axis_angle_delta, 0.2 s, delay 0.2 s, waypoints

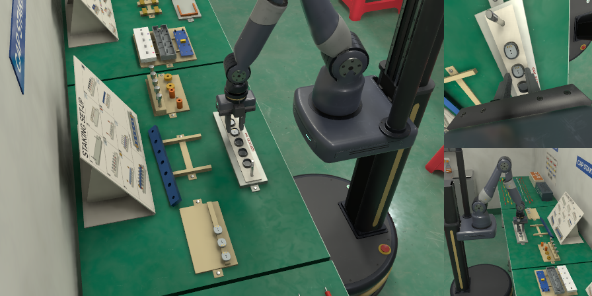R 368 -37 846, 1 0 -100, -100 0 -1, 30. Base. Camera 698 1082 1925, -18 -68 -71, -97 25 0

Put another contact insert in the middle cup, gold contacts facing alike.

position: 1.9 4.8 3.7; rotation: 0.33 -0.88 0.35 0.3; gripper: 3.3
base: 0.0 -0.1 0.1
